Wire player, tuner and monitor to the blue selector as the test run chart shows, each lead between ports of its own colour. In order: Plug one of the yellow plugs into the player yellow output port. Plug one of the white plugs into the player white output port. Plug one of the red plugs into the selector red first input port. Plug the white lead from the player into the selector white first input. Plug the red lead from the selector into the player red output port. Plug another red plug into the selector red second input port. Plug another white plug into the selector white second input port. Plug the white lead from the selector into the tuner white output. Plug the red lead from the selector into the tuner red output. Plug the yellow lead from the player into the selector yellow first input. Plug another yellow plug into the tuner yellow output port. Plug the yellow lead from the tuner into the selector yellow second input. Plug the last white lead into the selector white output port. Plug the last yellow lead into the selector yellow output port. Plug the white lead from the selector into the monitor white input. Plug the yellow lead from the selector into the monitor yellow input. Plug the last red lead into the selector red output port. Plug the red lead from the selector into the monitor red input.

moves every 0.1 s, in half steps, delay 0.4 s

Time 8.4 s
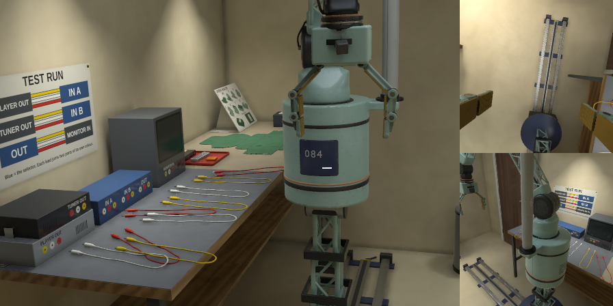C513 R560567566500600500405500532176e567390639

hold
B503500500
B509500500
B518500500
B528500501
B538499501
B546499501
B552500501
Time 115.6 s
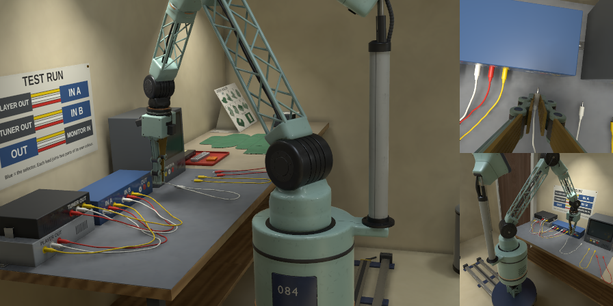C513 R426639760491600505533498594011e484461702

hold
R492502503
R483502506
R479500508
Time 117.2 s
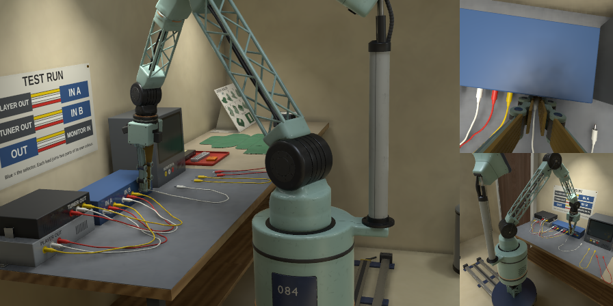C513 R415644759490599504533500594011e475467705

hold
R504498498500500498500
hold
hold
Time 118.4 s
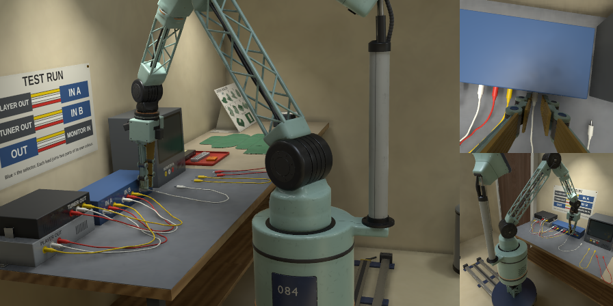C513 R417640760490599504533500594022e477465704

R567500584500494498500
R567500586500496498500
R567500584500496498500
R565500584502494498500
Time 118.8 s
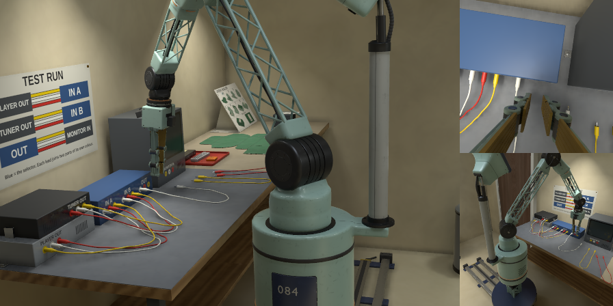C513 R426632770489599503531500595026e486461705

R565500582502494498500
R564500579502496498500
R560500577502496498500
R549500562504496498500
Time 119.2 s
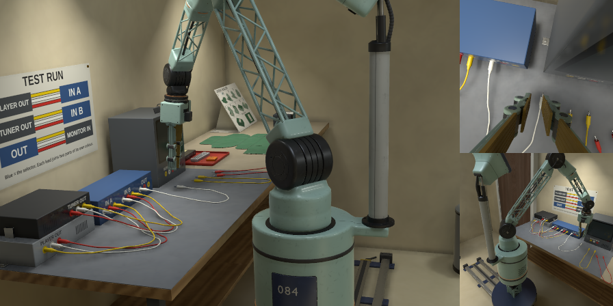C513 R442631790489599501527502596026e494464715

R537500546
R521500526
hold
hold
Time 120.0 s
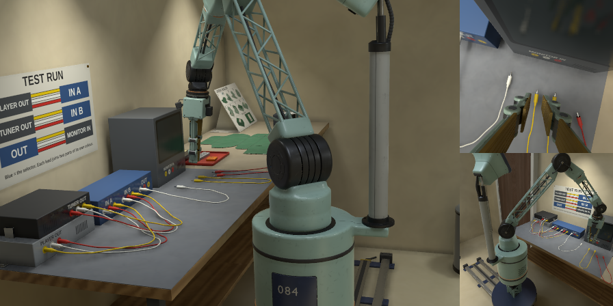C513 R458631811489599502522501597026e503469728

R508546499
R512562497500502500500
R512568497
R510562497
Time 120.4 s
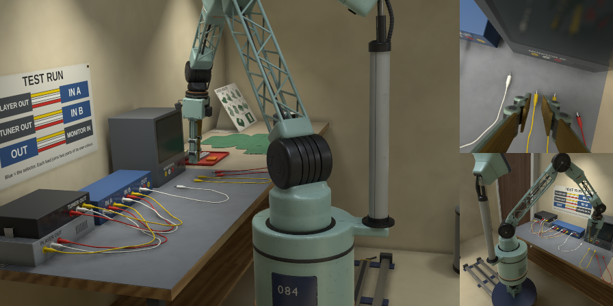C513 R458632811490599502522500597026e503469728

R506548499502502500500
R502540500
R500524500
hold
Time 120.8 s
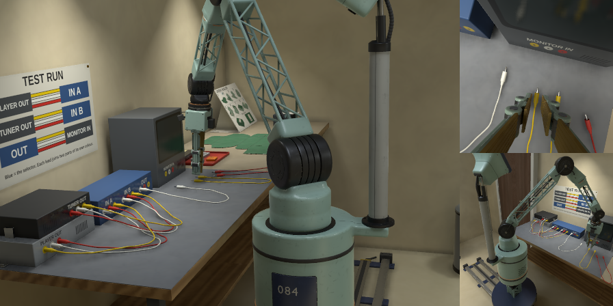C513 R461645810490600502523501597023e501474734

hold
R500500500500500500477
hold
hold
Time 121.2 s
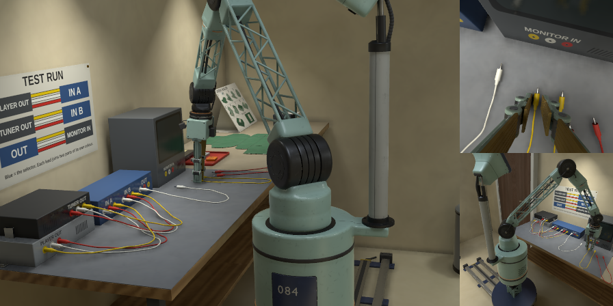C513 R461652810490599502524500597023e500478738

hold
hold
hold
R499480494
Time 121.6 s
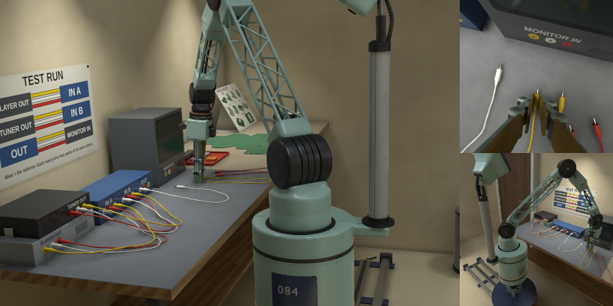C513 R461652810490599502524500597012e500478738

R493456487
R486430478
R477420469
R465426452498502500500
R451442438498504500500
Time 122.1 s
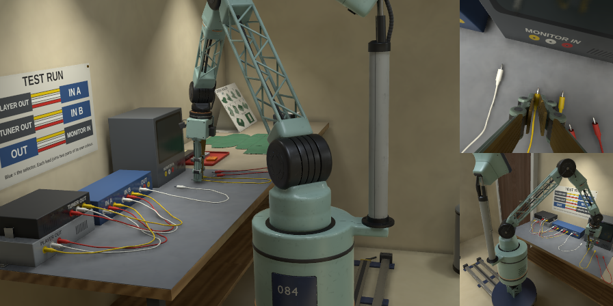C513 R461650810490599503524500597011e500477737

R438468427498506500500
R432486420498506500500
R430502420498506500500
R430508422496506502500
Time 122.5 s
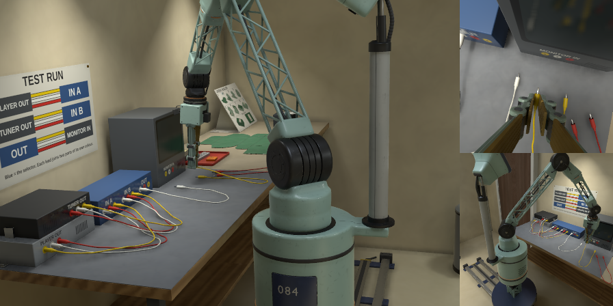C513 R455634802490599504525499597011e501468725

R435518432496506502500
R442528445496506502500
R450538462
R456540475
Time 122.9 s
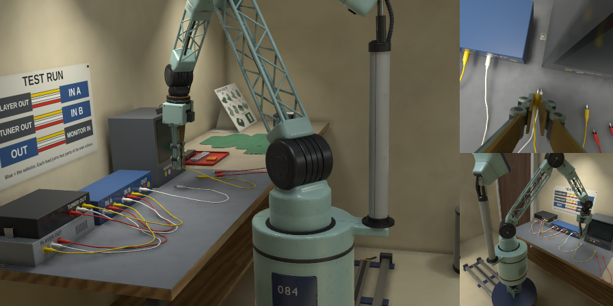C513 R442632785491600505530498595011e495463714

R468540484
R477534491
R488518497
hold
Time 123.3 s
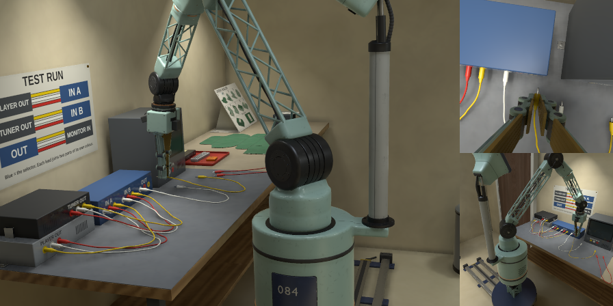C513 R430638774492600504533499594011e486464710

R500500500
hold
R498502502
R492500503
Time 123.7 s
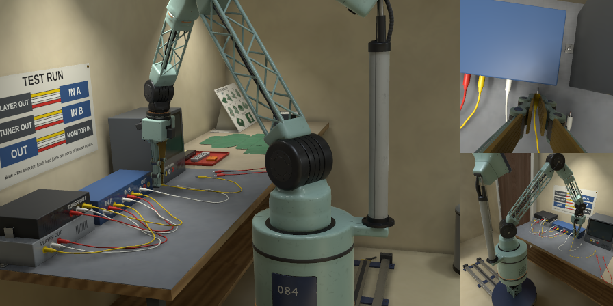C513 R426644773491600503533500594011e481468712

R483500506
R479500508
R479500508
R477500508502500502500
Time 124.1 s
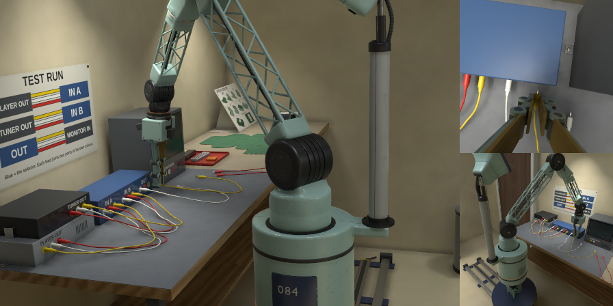C513 R425644773491600503533500594011e481468713

R477500510
R483500508
hold
R498500502
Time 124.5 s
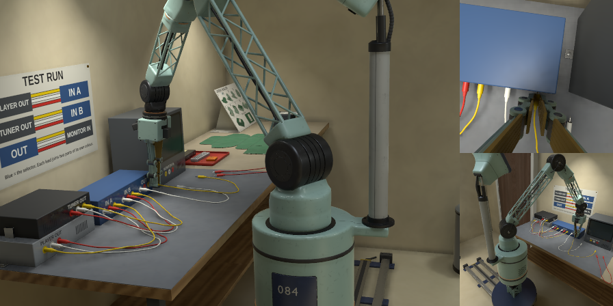C513 R422644774492600502533500594011e478470713

R504500500
R504498498
R504498498
hold
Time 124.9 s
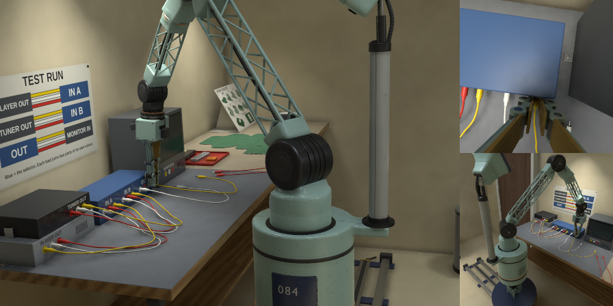C513 R420644775492600503533500594011e477471714

hold
R504498498500500500511
hold
hold
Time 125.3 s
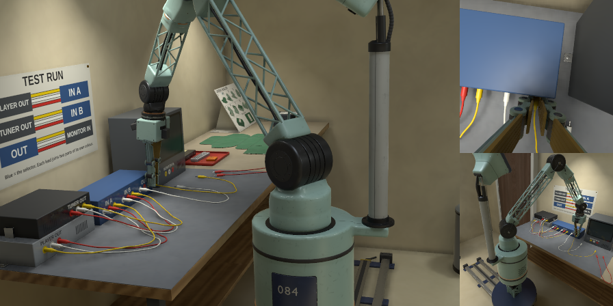C513 R420644775491599504533500594011e478470713

hold
hold
hold
R506494499
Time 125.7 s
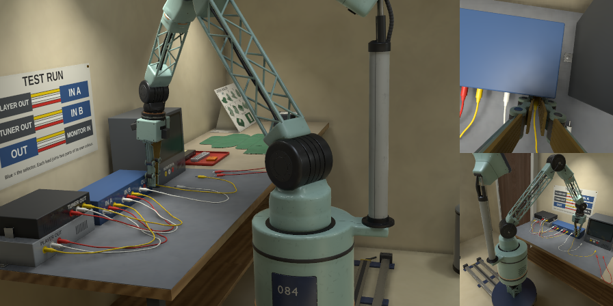C513 R420644775491599504533500594015e478470713

R518482498
R536464498
R552452502
R563452517500500504504
R566462542503498512500
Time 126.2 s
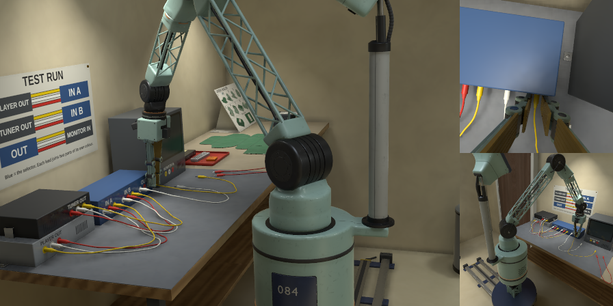C513 R422643774491600504533500594022e478469713

R562478559506498517500
R553490562506500517500
R540496557504500515500
R529498544505500511500
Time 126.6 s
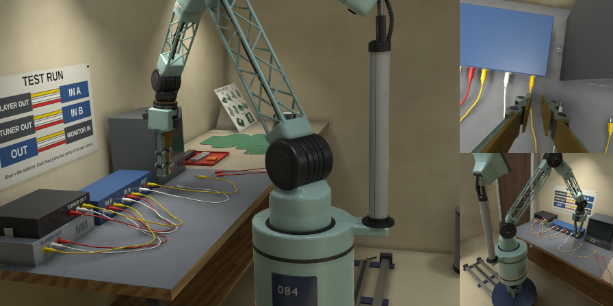C513 R432634777488599505533500594023e488463709

R517500526503500506500
hold
R502500502
hold
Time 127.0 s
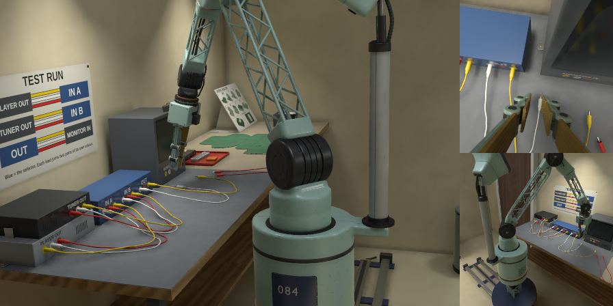C513 R443631789476597507532501595026e500461713

R500500500
R500510498502500500497
R504526498
R508546497
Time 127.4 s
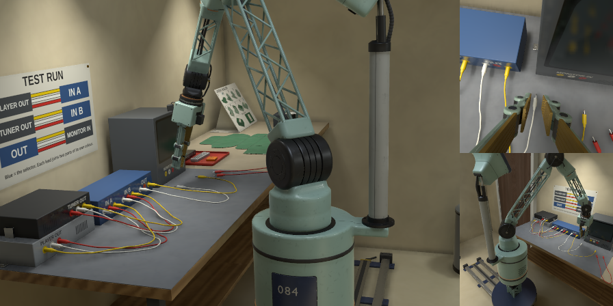C513 R444631791474596508532501595026e502461715

R510562497
R508564497
R506558497
R504548496
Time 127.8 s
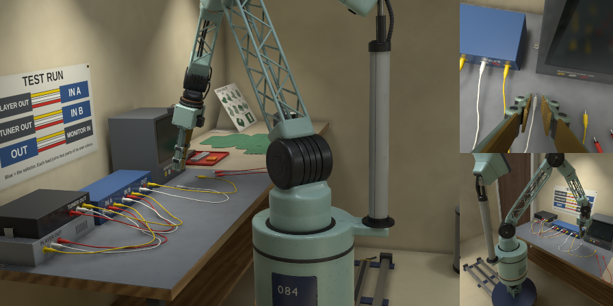C513 R445635791474596509532500595023e502462716

R502538500
R500526500
R500512500
hold
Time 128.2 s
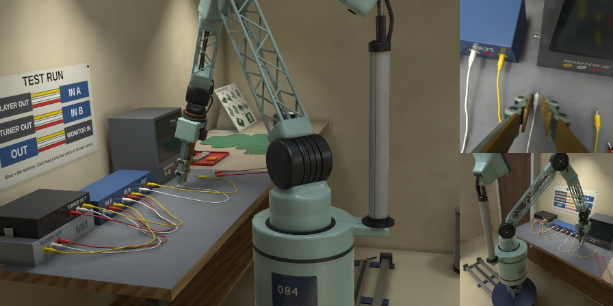C513 R446648790474596509532500595023e499468724

R500502500500502500477
hold
hold
hold
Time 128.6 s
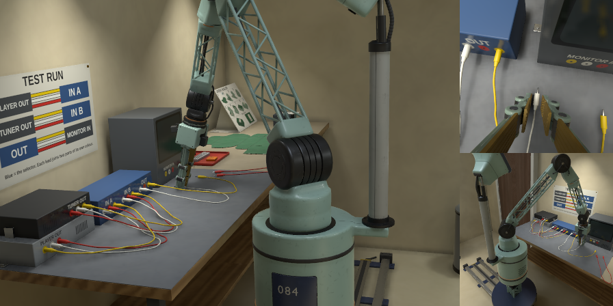C513 R446652790474596509532500595023e497470727

hold
hold
hold
hold
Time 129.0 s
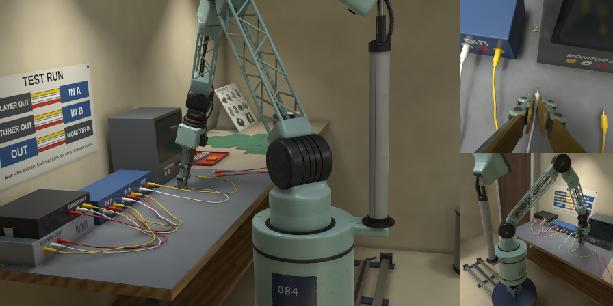C513 R446652790474596509533500595011e497471727

R502480504
R503456512
R503432528
R503430549
R500452572
R496480590
R486512587
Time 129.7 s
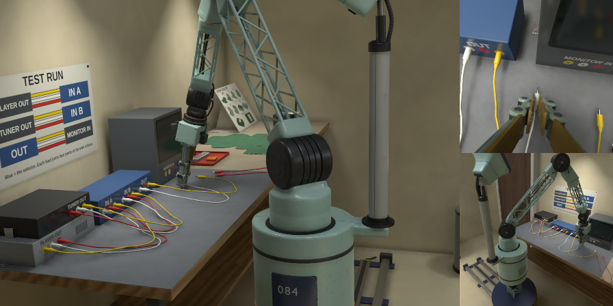C513 R447648791473596510533500594011e499468725

R480524570
R476530550
R481526530
R487518513
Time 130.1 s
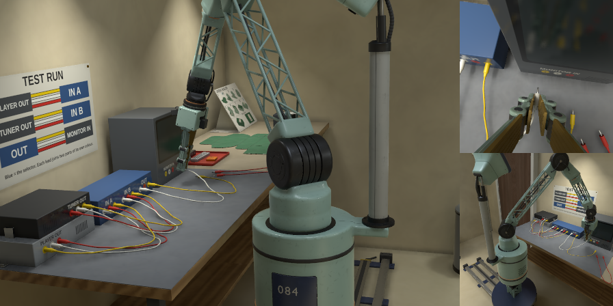C513 R447637805474596508532501595011e502468726

hold
hold
hold
R494500503
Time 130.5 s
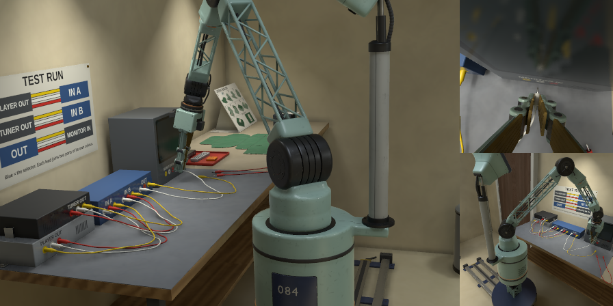C513 R442643816474596508532501595011e498476735

R485500506
R479500510
R477500510
R477500508
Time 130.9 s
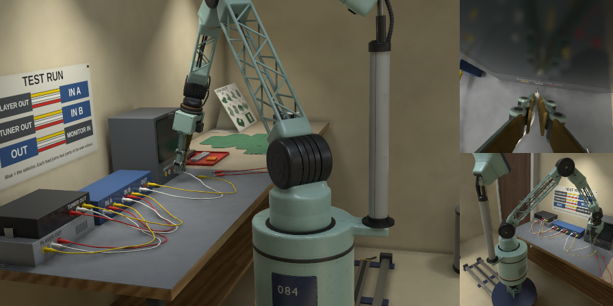C513 R442643816474596509533500595011e498476735

R477502508
R483500508
R487500507
R500500502
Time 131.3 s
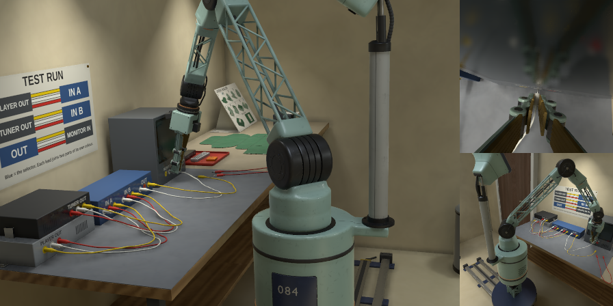C513 R438643818474596509533500595011e496478736

R504500498
R506500499
hold
hold
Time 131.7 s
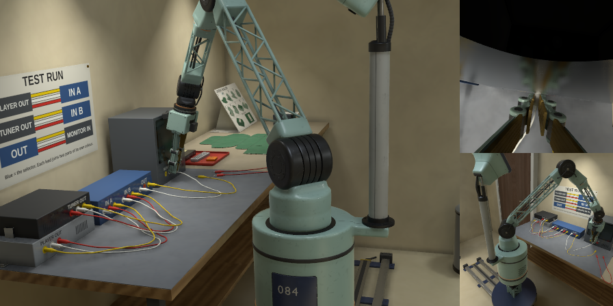C513 R436643818475597508533500595011e494479736

hold
R502500498500500500511
hold
hold
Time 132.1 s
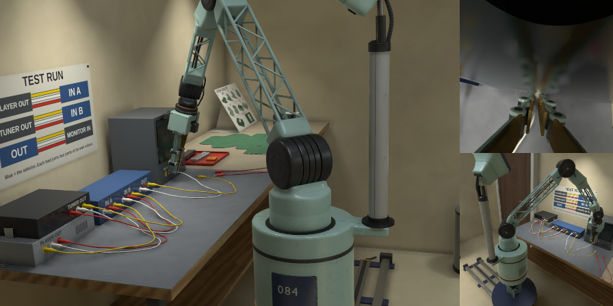C513 R436643818474596509533500594011e495478736

hold
R502498500
R512480501
R524460503500500500504
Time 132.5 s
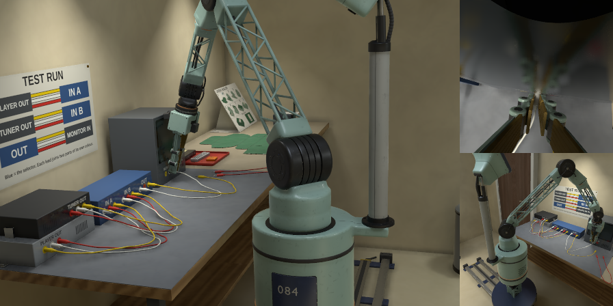C513 R437643818473596509533500595015e495478736

R549446507
R573448516
R590464524
R590484526498498500500
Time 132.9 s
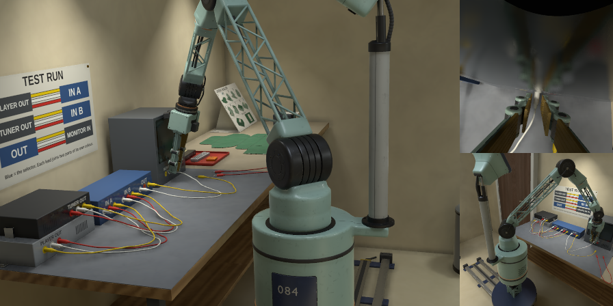C513 R438642818474596509533500594022e496477735

R574498520
R551500514
R525500507
hold
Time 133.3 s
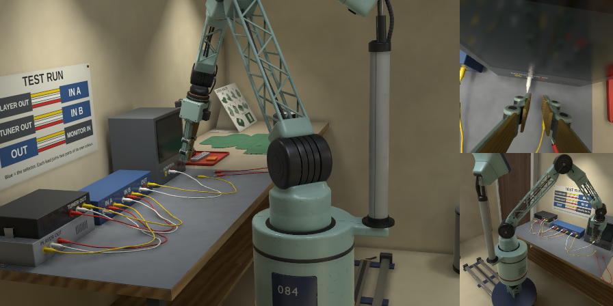C513 R449632821474596510533499594026e506471732

hold
hold
R502518500500500498497
R506536499
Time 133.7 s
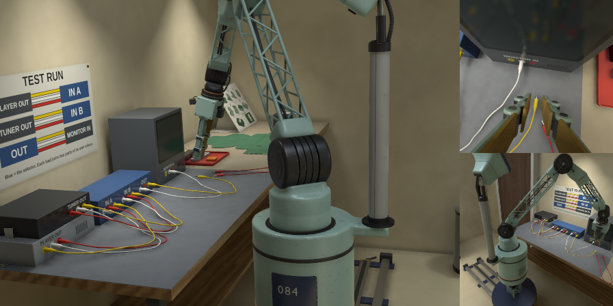C513 R462631825473596509532500595026e512471734

R508556497500502500497
R511562495
R508564499
R506556499500502500500
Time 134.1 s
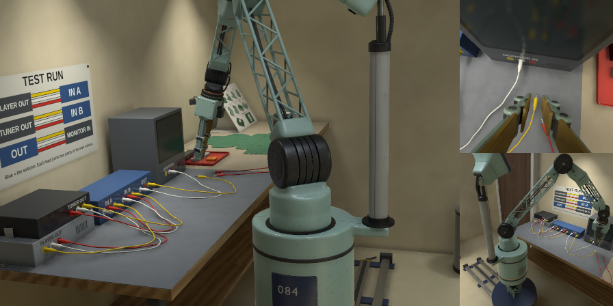C513 R463632825474596509532500595026e512472734

R504542498
R502532498
R500518500
R500506500
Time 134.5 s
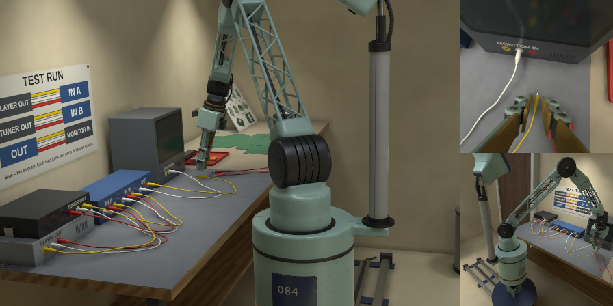C513 R465645824474596509533500594023e511477741

R500502500502500500477
hold
hold
R500502502
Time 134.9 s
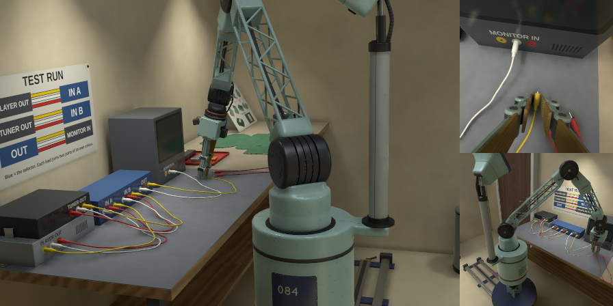C513 R465652824474596509533501594023e510480744

hold
hold
hold
hold
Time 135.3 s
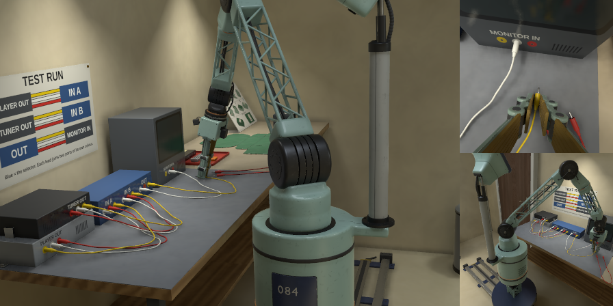C513 R465652824474596510533500594012e510480744

R498482498
R495462493
R486440484
R472434477
R454442461
R437462451
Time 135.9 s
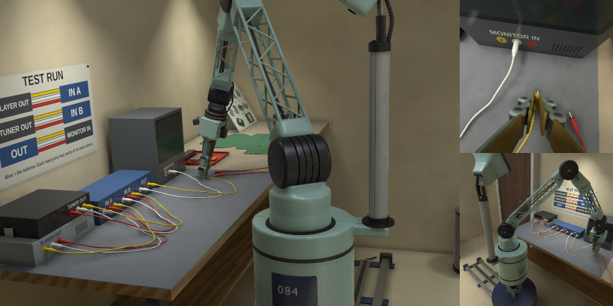C513 R465651824474596509533500594011e510479743

R429490452498498500500
R430510458
R437522471
R446528480
